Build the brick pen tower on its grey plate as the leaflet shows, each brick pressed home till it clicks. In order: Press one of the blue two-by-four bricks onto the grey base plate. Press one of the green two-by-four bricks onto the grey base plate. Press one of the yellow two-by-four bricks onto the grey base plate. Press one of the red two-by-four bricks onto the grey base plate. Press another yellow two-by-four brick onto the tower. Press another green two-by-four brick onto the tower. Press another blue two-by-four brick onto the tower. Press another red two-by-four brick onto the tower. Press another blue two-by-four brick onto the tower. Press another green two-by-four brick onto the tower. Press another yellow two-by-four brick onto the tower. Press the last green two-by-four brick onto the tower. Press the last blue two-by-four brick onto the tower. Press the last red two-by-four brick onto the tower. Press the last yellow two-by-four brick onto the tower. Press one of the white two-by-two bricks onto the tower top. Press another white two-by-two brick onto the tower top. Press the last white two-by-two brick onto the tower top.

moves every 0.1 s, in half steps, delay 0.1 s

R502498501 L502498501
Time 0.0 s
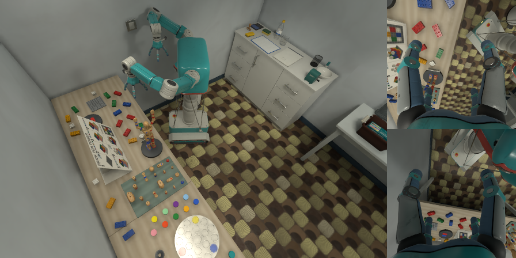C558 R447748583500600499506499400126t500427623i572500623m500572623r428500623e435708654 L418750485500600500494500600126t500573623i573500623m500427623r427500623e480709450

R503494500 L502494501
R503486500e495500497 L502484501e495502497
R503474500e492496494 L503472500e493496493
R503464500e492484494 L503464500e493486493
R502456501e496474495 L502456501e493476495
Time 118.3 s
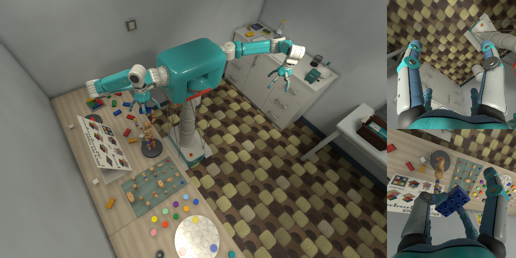C558 R450704410505599486511486402025t500483622i576500621m500521622r422500621e387691429 L645701471500600500417500445126t500573623i573500623m500427623r427500623e649680535

B454500507
B460500507
B467500507
B474500507
B480500507
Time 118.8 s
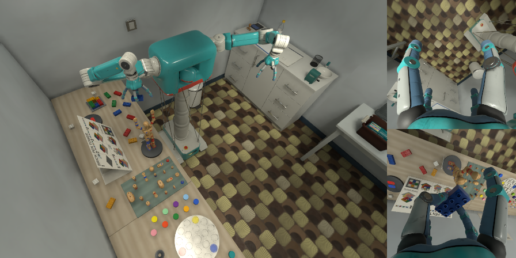C558 R437704430505599486512486402025t500483622i576500621m500521622r422500621e374691448 L632701492500600500417500444126t500573623i573500623m500427623r427500623e636680556

B488500506
B495500503
B499500496
B500500486
B501500472
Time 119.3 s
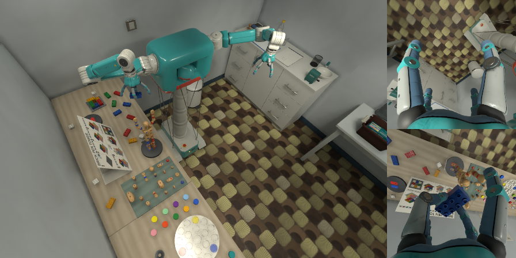C558 R435704434505599486513486402025t500483622i576500621m500521622r422500621e372691452 L629701498500600500418500443126t500573623i573500623m500427623r427500623e632680562

B501500459
R496498503 L498498500 B501499449
R498498500 L499498496 B501498441
B501497434
L500498500 B501496429
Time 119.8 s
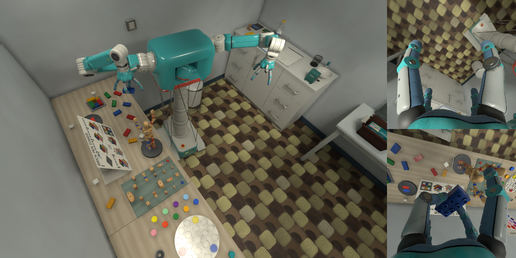C558 R421704444503599486499486401025t500483622i576500621m500521622r422500621e362691471 L623701479500600500410500456126t500573623i573500623m500427623r427500623e635680542

B501494426
B501492423
L499498498 B501490421
R498498501 B501489422
B501487425
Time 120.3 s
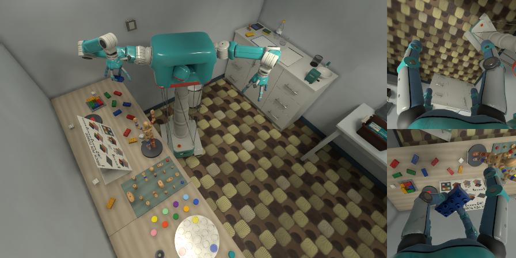C558 R402704468499599485471486405025t500483622i576500621m500521622r422500621e352691510 L605701445500600500402500482126t500573623i573500623m500427623r427500623e634680502

B501485428
L498498501 B503483431
B504481438
B504480451
R501498499 L503498500 B503479464
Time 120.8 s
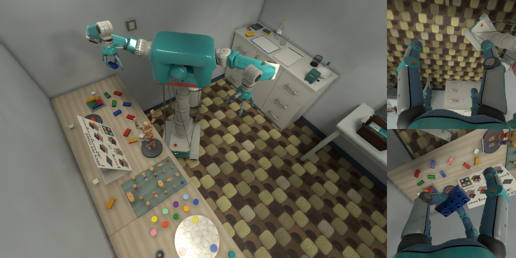C558 R389704496495599486447486416025t500483622i576500621m500521622r422500621e352691549 L579701419500600500400500510126t500573623i573500623m500427623r427500623e622680466

R503496500 B502478472
B501477479
R500498500 L500498503 B501476485
hold
hold
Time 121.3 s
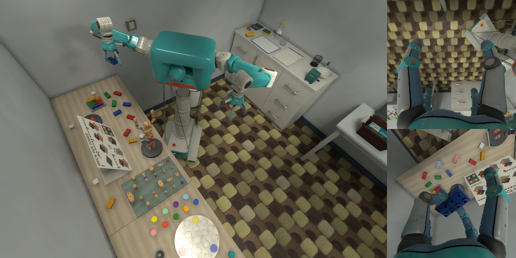C558 R386704504494599487439486422025t500483622i576500621m500521622r422500621e356691562 L568702410500600500402500519126t500573623i573500623m500427623r427500623e616680453

hold
R500498500 L502496501
hold
hold
hold
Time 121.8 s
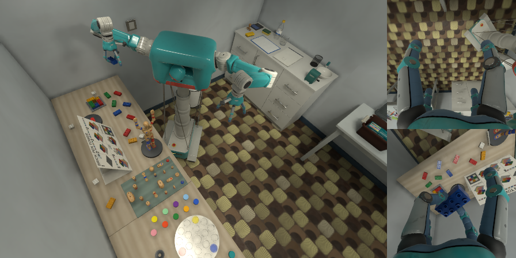C558 R387704504494599487439486422025t500483622i576500621m500521622r422500621e356691562 L568701410500600500402500519126t500573623i573500623m500427623r427500623e616680453

R481524498502488501500 B500500500
R461552492503476500500e507526533
R442576490504466498500e514528554
R429590493504458501500e515536549
R427596499503454502500e514546544
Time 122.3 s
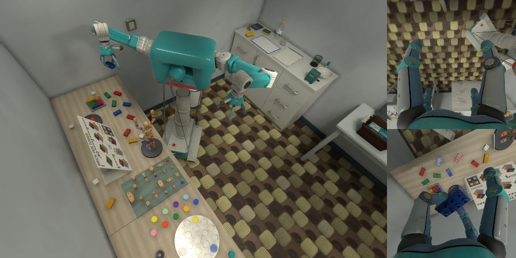C558 R379715503496599488452488413025t500483622i576500621m500521622r422500621e357695569 L568701410500600500402500519126t500573623i573500623m500427623r427500623e616679453

R426598501503454502500
R428600505505454504500
R430600509505452504500
R430600512503454502500
R432600513503456502500
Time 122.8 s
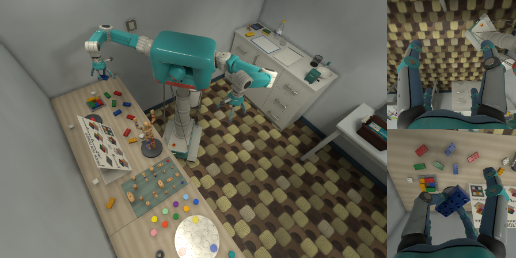C558 R359743503499600492493492401025t500483622i576500621m500521622r422500621e361707578 L568701410500600500402500519126t500573623i573500623m500427623r427500623e616679453

R435604513503456502500
R436604511503458502500
R437604512504460501500
R439604513504460501500
R440606512503462502500
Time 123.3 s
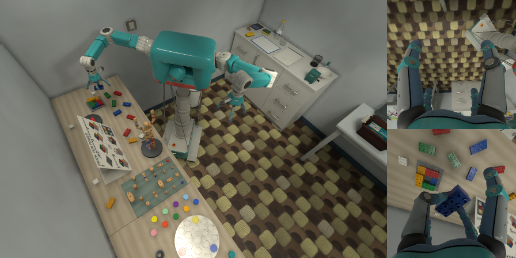C558 R340772507500600496532496405025t500483622i576500621m500521622r422500621e361713578 L568701410500600500402500519126t500573623i573500623m500427623r427500623e616679453

R443608512503464502500
R447610512504468501500
R456608511504472501500
R468588508502480501500
R481562505502488501500
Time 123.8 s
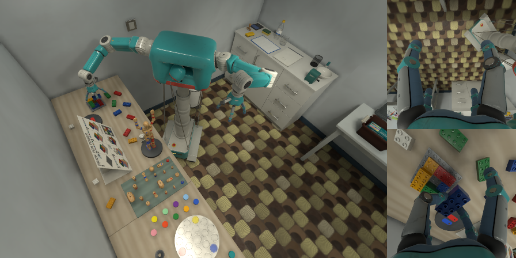C558 R325802510501600500560500420025t500483622i576500621m500521622r422500621e360725569 L568701410500600500402500519126t500573623i573500623m500427623r427500623e616679453

R492532504
R497508500
R499498502499500502500
hold
Rt500525483i499500501m500466478r501500500
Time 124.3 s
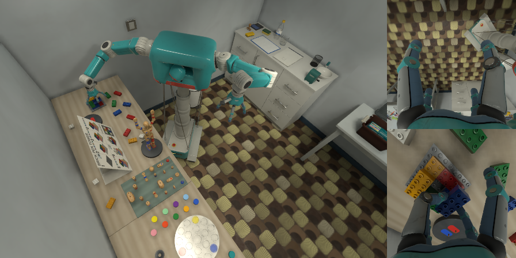C558 R322811511500600501564501423025t500483622i576500621m500521622r422500621e360731566 L568701410500600500402500519126t500573623i573500623m500427623r427500623e616679453

hold
hold
R499516502t500524484r502500501
R498532503
R499530502
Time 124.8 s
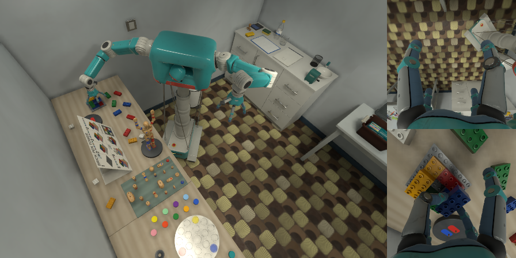C558 R322813511500600501564501423025t500483622i576500622m500522622r423500621e361732566 L568701410500600500402500519126t500573623i573500623m500427623r427500623e616679453

R499518502500498500500
R499510502
R500508500
R502506501
R502502501
